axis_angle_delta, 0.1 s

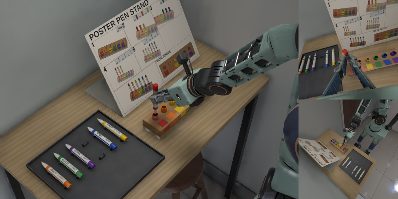R 503 -139 149, 70 0 -71, 0 -100 0, 14. Camera -75 555 1067, 46 -52 -72, -75 -67 0

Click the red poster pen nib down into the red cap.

position: 0.0 0.0 -1.4; rotation: -0.16 0.06 -0.99 0.6; gripper: 0.0
